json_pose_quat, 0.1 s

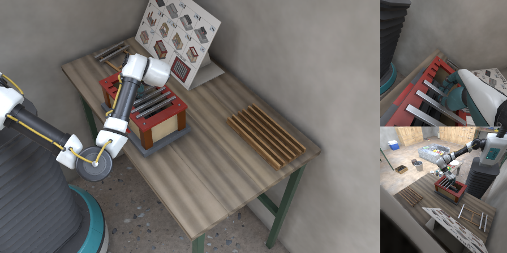R 434 -301 149, 8 10 -99, 23 96 12, 5, tips 15 38 124, 24 58 125, 6 58 125, -10 42 56, -22 42 51. Base. Camera -196 -1030 1071, 51 41 -76, 62 -78 0
{"arm": {"position": [0.434, -0.301, 0.149], "rotation": [0.036, 0.119, 0.991, 0.057], "gripper": 0.005, "thumb": [0.015, 0.038, 0.124], "index": [0.024, 0.058, 0.125], "middle": [0.006, 0.058, 0.125], "ring": [-0.010, 0.042, 0.056], "little": [-0.022, 0.042, 0.051]}, "base": [0.000, 0.000, 0.000]}

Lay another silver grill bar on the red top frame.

{"arm": {"position": [0.435, -0.301, 0.148], "gripper": 0.000, "thumb": [0.016, 0.047, 0.121], "index": [0.023, 0.053, 0.123], "middle": [0.006, 0.053, 0.123], "ring": [-0.011, 0.042, 0.056], "little": [-0.021, 0.042, 0.051]}}
